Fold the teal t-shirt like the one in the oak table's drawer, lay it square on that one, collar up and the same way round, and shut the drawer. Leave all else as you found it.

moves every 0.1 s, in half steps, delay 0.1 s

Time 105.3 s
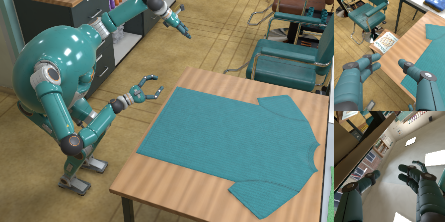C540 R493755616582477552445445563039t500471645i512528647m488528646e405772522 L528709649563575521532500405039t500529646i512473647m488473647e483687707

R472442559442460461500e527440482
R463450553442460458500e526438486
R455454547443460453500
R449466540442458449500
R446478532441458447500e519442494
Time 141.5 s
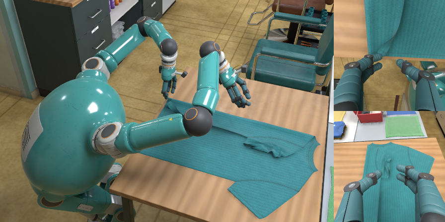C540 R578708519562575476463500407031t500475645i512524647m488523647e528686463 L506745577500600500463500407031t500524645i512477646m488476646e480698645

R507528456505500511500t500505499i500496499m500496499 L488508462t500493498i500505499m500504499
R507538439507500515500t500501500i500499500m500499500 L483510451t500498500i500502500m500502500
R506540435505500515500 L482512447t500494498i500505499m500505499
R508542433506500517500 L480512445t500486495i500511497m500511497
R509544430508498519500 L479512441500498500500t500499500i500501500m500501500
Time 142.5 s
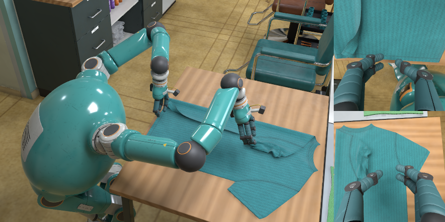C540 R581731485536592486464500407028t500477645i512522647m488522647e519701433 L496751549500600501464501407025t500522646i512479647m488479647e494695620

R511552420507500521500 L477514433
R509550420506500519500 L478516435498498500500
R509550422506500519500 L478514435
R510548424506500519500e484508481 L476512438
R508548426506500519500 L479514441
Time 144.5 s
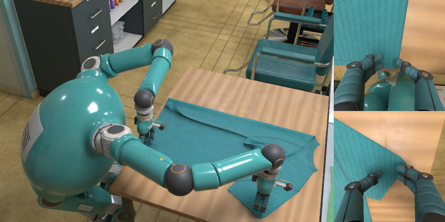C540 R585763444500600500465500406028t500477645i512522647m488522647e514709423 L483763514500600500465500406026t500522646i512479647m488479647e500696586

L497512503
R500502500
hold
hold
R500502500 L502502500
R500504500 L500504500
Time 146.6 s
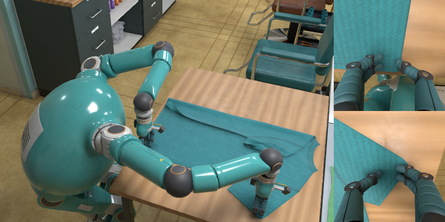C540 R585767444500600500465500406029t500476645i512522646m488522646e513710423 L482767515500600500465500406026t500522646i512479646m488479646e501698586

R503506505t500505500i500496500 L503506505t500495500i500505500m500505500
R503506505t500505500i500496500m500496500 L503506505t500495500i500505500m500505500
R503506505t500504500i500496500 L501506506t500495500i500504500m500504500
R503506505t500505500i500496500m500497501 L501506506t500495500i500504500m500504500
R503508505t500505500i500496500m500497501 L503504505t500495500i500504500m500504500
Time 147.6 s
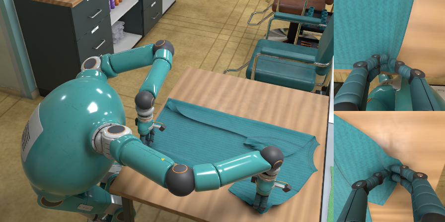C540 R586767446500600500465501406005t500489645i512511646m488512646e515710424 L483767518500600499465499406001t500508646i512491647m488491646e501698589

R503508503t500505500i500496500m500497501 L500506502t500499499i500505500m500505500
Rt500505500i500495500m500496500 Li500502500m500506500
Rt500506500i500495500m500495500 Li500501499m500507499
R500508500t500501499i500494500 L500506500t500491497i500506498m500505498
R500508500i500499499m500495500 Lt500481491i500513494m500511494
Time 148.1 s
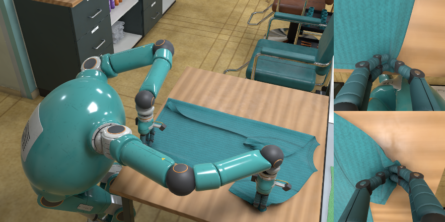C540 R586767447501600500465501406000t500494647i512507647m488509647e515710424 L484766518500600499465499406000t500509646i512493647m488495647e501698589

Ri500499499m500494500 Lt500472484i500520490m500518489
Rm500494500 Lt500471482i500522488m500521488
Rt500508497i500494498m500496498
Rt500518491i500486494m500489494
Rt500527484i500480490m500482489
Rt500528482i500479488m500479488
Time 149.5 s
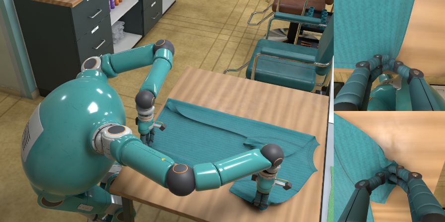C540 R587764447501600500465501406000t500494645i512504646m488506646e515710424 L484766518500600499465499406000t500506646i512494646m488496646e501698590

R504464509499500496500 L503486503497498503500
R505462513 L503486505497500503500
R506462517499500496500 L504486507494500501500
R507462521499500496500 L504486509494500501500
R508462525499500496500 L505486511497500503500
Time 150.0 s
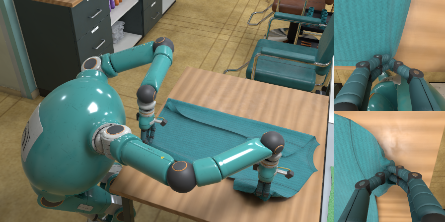C540 R588753451505600499465501406000t500494645i512504646m488506646e516707426 L484761519498600494465494406000t500506646i512494646m488496646e501697596

R510464528499500496500 L503486514497500503500
R514464534499500496500 L505486515496500501500
R514464538501500496500 L506486517494500501500
R515468540501500496500 L506486517494500501500
R516472544499500494500 L508488519497500503500
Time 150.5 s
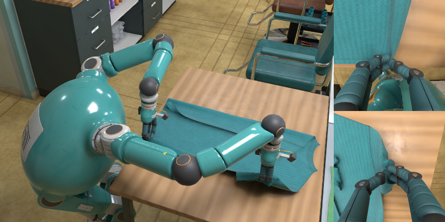C540 R591744459509600499465502406000t500494645i512504646m488506646e520706431 L485758523497599490465489407000t500506646i512494646m488496646e500698602

R519474549499500494500 L509490521497500503500
R519476551499500496500 L509490523494500501500
R520480553499498496500 L508492525494500501500
R520484555501500494500e518484537 L508494525495500503500
R521490557501500494500 L509496525495500503500
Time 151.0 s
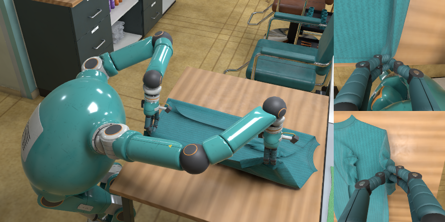C540 R596737472513599499466503406000t500494645i512504646m488506646e526703440 L488755529495599485465484407000t500506646i512494646m488496646e499699611

R521494559499500494500 L509498525
R521498559499500494500 L509500525496500501500
R521502559 L509500525494500501500
R521508557501500496500 L509502525495500503500
R520512555501500494500 L509504525495500503500
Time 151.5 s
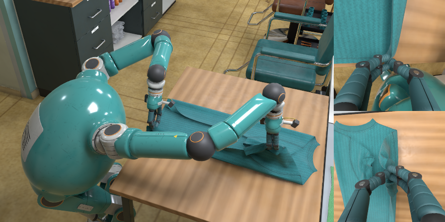C540 R602735488518598498466504406000t500494645i512503646m488506646e531701452 L490754535493598480466479408000t500506646i512494646m488496646e497703621

R519516551499500494500 L509506523495500503500
R519520551499500494500 L509506523494500501500
R519524547499500494500 L507508521494500501500
R516526544501500496500 L506510519e489508525
R515530540501500496500 L508512517497500503500e489508525
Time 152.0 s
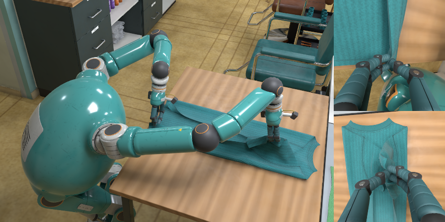C540 R608740503523597497466506406000t500494645i512503646m488506646e535703462 L492756542491596475466473410000t500506646i512494646m488496646e494707630

R514532536499500494500 L505512515495500503500
R511532532499500494500 L505512515494500501500
R510534528 L505512513496500501500
R509534525501500496500 L505512511496500501500
R509534521501500494500 L504514509496500501500
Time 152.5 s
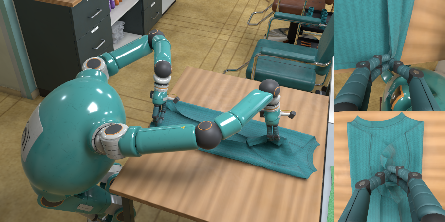C540 R611749512527596497466506406000t500494645i512503646m488506646e538707469 L494759546489595471467469411000t500506646i512494646m488496646e492711636

R505534515 L504514507496500501500
R503534514499498496500 L501512506497498503500
R504534509 L501512504497498503500
R503532505499500496500 L501512504496500501500
R501530504 L500512502496500501500
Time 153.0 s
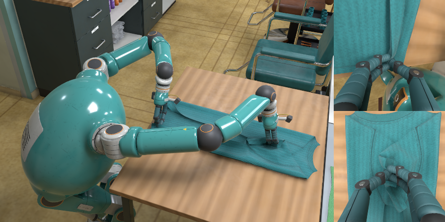C540 R613758517531595497468507406000t500494645i512503646m488506646e539711470 L495763547488594467468465412000t500506645i512494646m488496646e490715639

R500526502502500498500 L500510502496500501500
R500514500
hold
R500500500
hold
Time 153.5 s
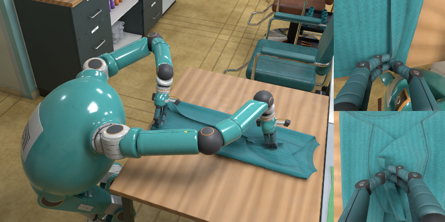C540 R613763517532595497467509406000t500494645i512503646m488506646e539713468 L495765548487593465468463413000t500506645i512494646m488496646e489717641

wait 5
R500498502t500526484m500480490 L500498502i500520489m500520489
R501498504t500516490i500490494m500489494 L501496504t500483489i500511493m500511493
R503498505t500496497i500508499m500506498 L503498503t500504497i500494498m500493498
R503498505t500482500i500520501m500518500 L503498505t500518500i500482500m500481500
R503498505t500479501i500523502m500520501 L504498507t500521501i500481501m500479501
R502498508m500516502 L502500508t500517502i500485502
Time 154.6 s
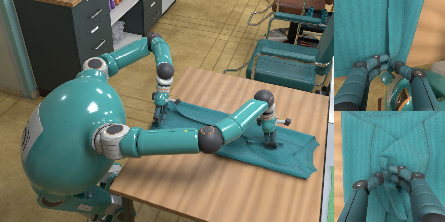C540 R614763518532595497467508406004t500489644i512510645m488511645e539713470 L495764549487593465468463413005t500511644i512488645m488489645e489717642

R502500508t500493500i500507500m500507500 L502500508t500507501i500494501m500493501
R504500509t500499500m500502500 L504500507
R505498511 L504500509
R505498513 L505498513m500501500
R506498517 L506496519
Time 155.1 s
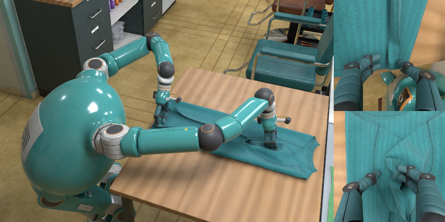C540 R614762521532595497467509406034t500474645i512525646m488525646e540713473 L496764551487593465468463413036t500527646i512475647m488474647e487717644

R507496521 L507496523
R506492525 L509494523
R502488528 L509488523
R493478526 L509478523
R483466526 L506466519
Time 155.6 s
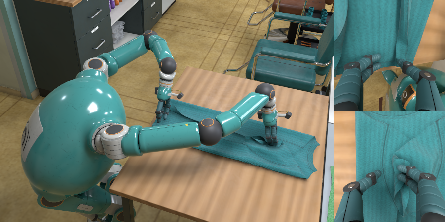C540 R616760528532595497468508406034t500474645i512525646m488525646e540712481 L498761557487593465468463413035t500527646i512475647m488475647e483716648

R469452525 L505452511
R458446524 L503446505
R470464513 L500464502
hold
hold
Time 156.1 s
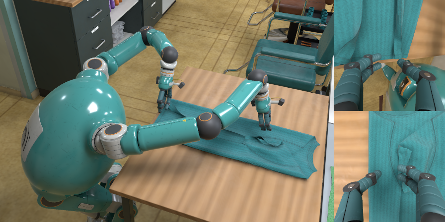C540 R608749533533594497468509406034t500474645i512525646m488525646e539707480 L499751560488593465468463413035t500527646i512475647m488475647e482712649

R502500500
L500500498
B499502498
B496505495
B494509491
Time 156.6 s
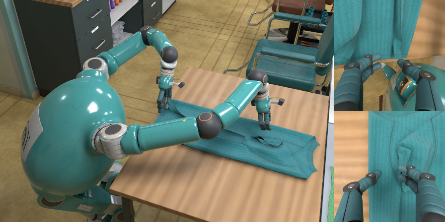C540 R608750532532595497467509406034t500474645i512525646m488525646e539707480 L499751560487593465468463413035t500527646i512475647m488475647e482712649

B491512487
B489516483
B487519479
B485523476
B483526473
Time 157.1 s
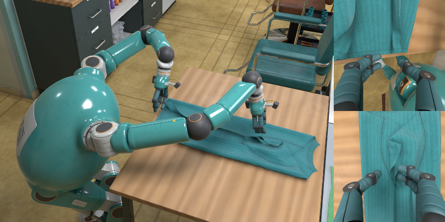C540 R601750527532595496462509408034t500474645i512525646m488525646e529707479 L493751561485593466463463415035t500527646i512475647m488475647e482712650

B481528470
B479530468
B478532466
B477535463
L500500502 B476536461
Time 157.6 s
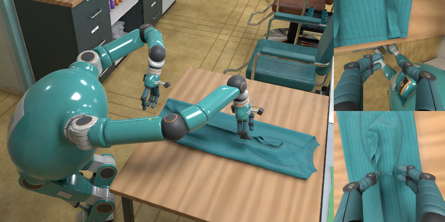C540 R583750517531595491450509414034t500474645i512525646m488525646e502707479 L480751564481593468452463420035t500527646i512475647m488475647e480712655

B475537460
B475538460
B475539459
B474540459
B474539459
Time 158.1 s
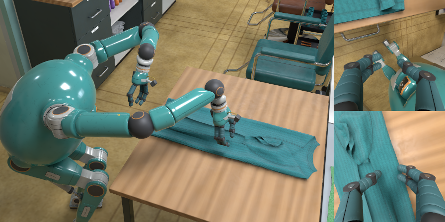C540 R562749509530595487439509421034t500474645i512525646m488525646e480707482 L468751570477593471442463428035t500527646i512475647m488475647e480712659

B475538460
B475538460
B476537461
B477535463
B478532465
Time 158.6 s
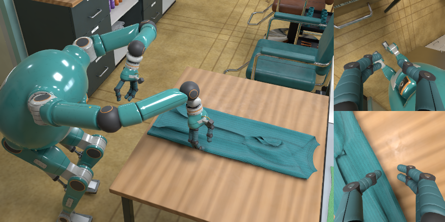C540 R536749504527595482426509433034t500474645i512525646m488525646e448707491 L453751580472593475430463439035t500527646i512475647m488475647e481712666

B479530468
B481528470
B483526473
B485523476
B487520479
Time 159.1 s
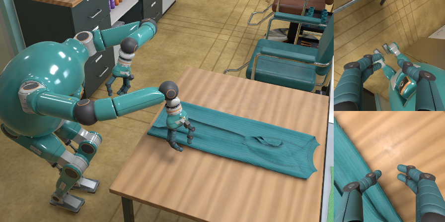C540 R518749502525595479419509442034t500474645i512525646m488525646e430707500 L444751587470593479424463447035t500527646i512475647m488475647e482712670

B489516482
B491513486
B493509490
B496505494
hold
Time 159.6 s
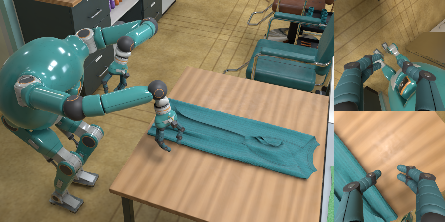C540 R509749502524595478416508447034t500474645i512525646m488525646e422707504 L440751591468593480421463452035t500527646i512475647m488475647e482712671

hold
hold
hold
hold
R495502507496492501500t500491500i500509500m500509500 L508500500501504496500t500508500i500492500m500492500
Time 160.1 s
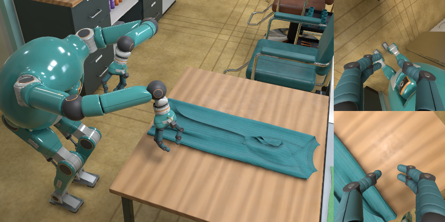C540 R509749502524595478416508447034t500474645i512525646m488525646e422707504 L440751591468593481421463452035t500527646i512475647m488475647e482712671

R490504512490484502500t500485500i500514500m500515500 L515502501502506489500t500514500i500486500m500486500
R487504515488480503500t500487500 L519502502501508487500m500487500
R488502519488480503500 L519502502501510487500
R488502519488478503500 L521504502501510485500
R486504519489476505500 L521504502501510485500
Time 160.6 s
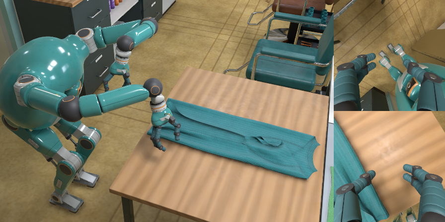C540 R506750506526593473425501434062t500460645i512538646m488539646e420706502 L445752592476596484414472457062t500540646i512462647m488461647e482711670

R486504519489476505500 L523502501501510485500
R486504519486476503500 L525502501500510484500
R484504520484474503500 L525502501502510483500
R482506522485474505500 L525504503502510483500
R483504524487474505500 L525504503502512483500
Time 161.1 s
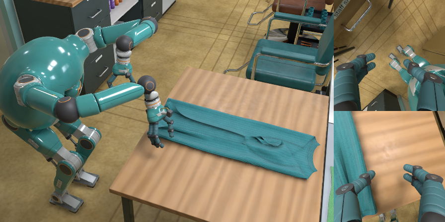C540 R502751511530590467443489418063t500459645i512539646m488540646e417705499 L452752592489599486407485466063t500541646i512461647m488461647e482709669

R483504524486472503500 L528504504502512481500
R482504522484470503500 L527502502500512482500
R483506524483470506500 L527502502500512482500
R483506524483472506500 L527504502502512481500
R483506524484472503500 L527504502502512481500
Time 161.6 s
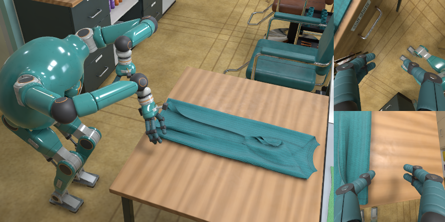C540 R497753518536585463471472408063t500459645i512539646m488540646e414704497 L461754593507599488403504478063t500541646i512461647m488461647e482708668

R481504525484470503500 L527504502502514481500
R481504525483470506500 L529504504502514481500
R481506525483470506500 L529504504502512481500
R481506525485470505500 L529506502502512479500
R480506523484470503500e491488498 L529506502502512479500
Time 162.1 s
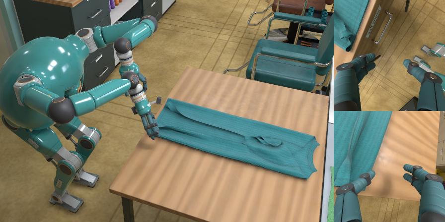C540 R492754524543581461496458409063t500459645i512539646m488540646e412703496 L468755593522597488403520489063t500541646i512461647m488461647e482708669

R481506525482470504500 L529504504502512481500
R481504525482468504500 L529504504502512481500e498494509
R483504524485470505500 L527504502502514481500
R482504522485472505500 L527504502502514481500
R482506522484470503500 L528506504502512481500
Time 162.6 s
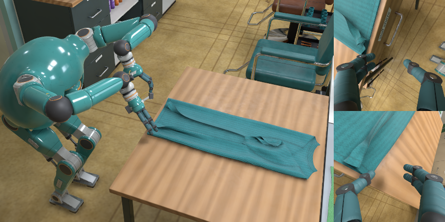C540 R487755531552577462526444421063t500459645i512539646m488540646e410701495 L477756594539591486408540503063t500541646i512461647m488461647e481707671

R482506522484470503500 L528506504502512481500
R482504522485472505500 L527504502500512484500
R482504522485474505500 L527504502500512484500
R484504522484474503500 L525504503502510483500
R484506520486474503500 L525504503502510483500
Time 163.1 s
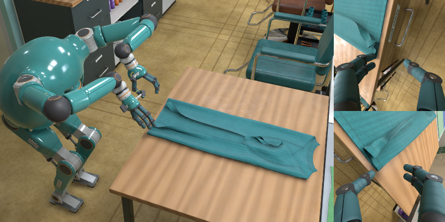C540 R482757537558574466545436438063t500459645i512539646m488540646e409700494 L484757595550584482416553513063t500541646i512461647m488461647e481709674

R484506520486474503500 L525504503500512484500
R484504520487476505500 L523504503500510484500
R485502518487476505500 L523504503501510485500
R487504515488478503500 L521504502501510485500
R487504515488480503500 L519504502501508487500
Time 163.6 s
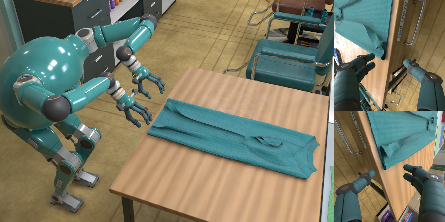C540 R478758542563572471560431460063t500459645i512539646m488540646e408700494 L491758595561576478427564521063t500541646i512461647m488461647e481710678

R487504515488480503500 L519502502501508487500
R489502515490482502500 L517502502501508487500
R493502508496490501500 L511502502
hold
L500500500
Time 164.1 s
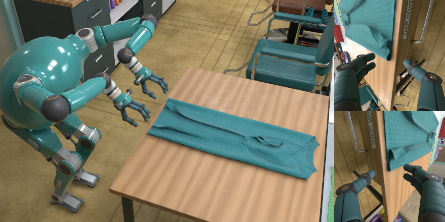C540 R476758545566571475566429474063t500459645i512539646m488540646e408700494 L495758596566571475434571526063t500541646i512461647m488461647e481712681

hold
R502500500 L500502500
R503510497 L504510499
R507520494e502502502 L508520498
R510524492498500500500e504506499 L512526497
R510526492 L514528497
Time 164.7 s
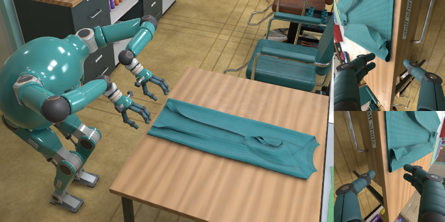C540 R477761544566571474566429474063t500459645i512539646m488540646e408700494 L497761596566571475434571526063t500541646i512461647m488461647e481713681

R512528491 L515528495
R514528491500500502500 L517528494
R517526492 L518528496
R515526495 L517526494
R515522495 L517522494
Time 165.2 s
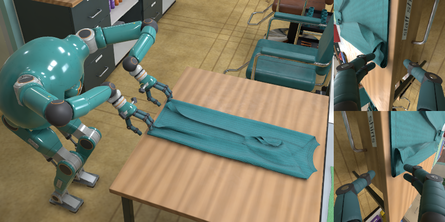C540 R481769542565571474566430474063t500459645i512539646m488540646e410704493 L501769594566571475434571526063t500541646i512461647m488461647e482718680

R513520493 L515518495
R509510496 L507510496
L502504500
R500500500
hold
hold
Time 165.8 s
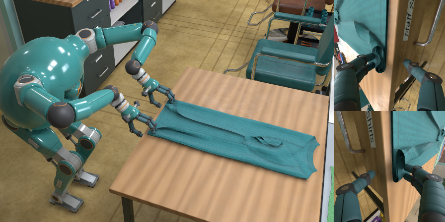C540 R483772541565571474566430474063t500459645i512539646m488540646e411707494 L504772593566571475434571526063t500541646i512461647m488460647e482720679

R500502500 L500502500
R500504500
R500504500 L500504500
R500504500 L500504500
R498504500 L500504500
R498504500 L500504500
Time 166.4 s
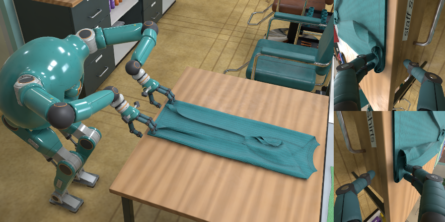C540 R483773541565571474566430474063t500459645i512539646m488540646e411708494 L504773593566571475434571526063t500541646i512461647m488460647e482721679

R500504500 L500504500
R500504500 L500504500
R500504500 L500504500
R500506500m500499501 L500504500
Rm500498501 L500504500
